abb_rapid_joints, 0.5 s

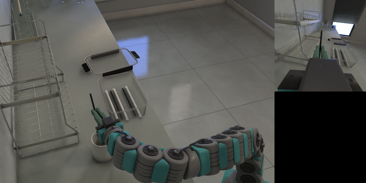R joints -2 7 -29 6 -27 31 74, 615 281 970, 81 -57 -14, -57 -82 0, 6. Torso joints 203. Camera 149 897 1699, 34 -69 -64, -90 -44 0
MoveAbsJ [-2.1,7.3,-29.1,6.2,-27.0,30.9,73.8], vmax, fine, tool0;
g_MoveTo 6.2;
Set_torso [202.7];

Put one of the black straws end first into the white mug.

MoveAbsJ [-7.5,6.1,-30.7,10.7,-23.8,28.0,82.0], vmax, fine, tool0;
g_MoveTo 8.0;
